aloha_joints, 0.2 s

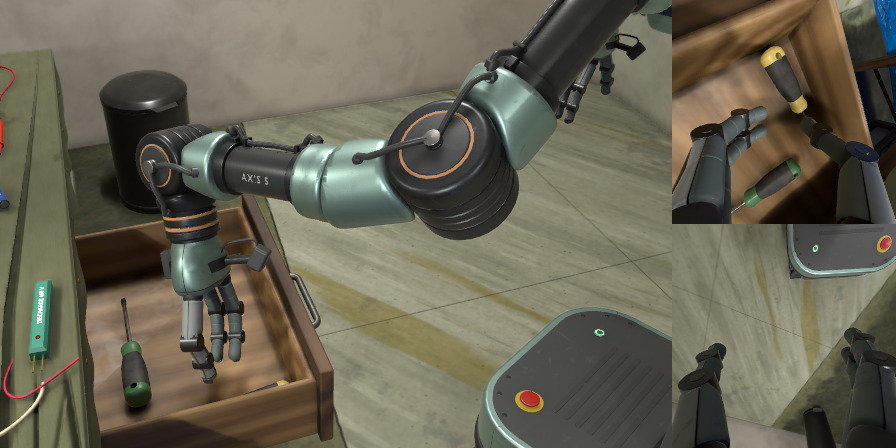R joints -13 0 126 0 -112 -90, 329 -237 79, 0 0 -100, 0 100 0, 126, tips 0 -75 146, 12 74 147, -12 74 147. L joints -3 54 76 42 -98 -67, 302 627 60, -36 17 -92, -50 80 34, 37, tips 0 27 145, 12 -26 146, -12 -27 147. Torso joints 542. Camera -225 959 693, 57 -57 -59, -70 -71 0
[-0.047, 0.949, 1.318, 0.729, -1.709, -1.175, 0.29, 0.000, 0.027, 0.145, 0.012, -0.026, 0.146, -0.012, -0.027, 0.147, -0.234, 0.000, 2.193, -0.001, -1.959, -1.571, 1.00, 0.000, -0.075, 0.146, 0.012, 0.074, 0.147, -0.012, 0.074, 0.147, 0.542]

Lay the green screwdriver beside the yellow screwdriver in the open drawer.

[-0.031, 0.942, 1.314, 0.686, -1.671, -1.331, 0.29, 0.000, 0.027, 0.145, 0.012, -0.026, 0.147, -0.012, -0.027, 0.147, -0.234, 0.000, 2.193, 0.000, -1.959, -1.571, 1.00, 0.000, -0.075, 0.146, 0.012, 0.074, 0.147, -0.012, 0.074, 0.147, 0.542]
